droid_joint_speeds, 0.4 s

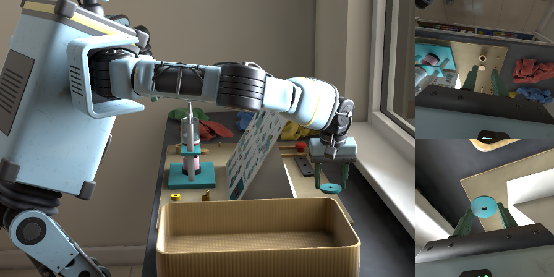R joints 117 66 -110 78 102 -65 -48, 534 -490 95, 10 14 -99, -83 55 0, 54. L joints 139 66 -113 135 -92 69 -148, 403 241 214, 20 -16 -97, 61 79 -1, 31. Torso joints 417. Base. Camera -489 -1592 654, 49 82 -28, 85 -52 -3

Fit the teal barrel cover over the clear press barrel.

[0.47, 0.16, 0.06, 0.49, -0.15, -0.40, 1.00, 0.60, -0.01, 0.00, -0.01, 0.00, -0.01, -0.01, 0.00, 0.72, 0.002, 0.000, 0.000, 0.000]
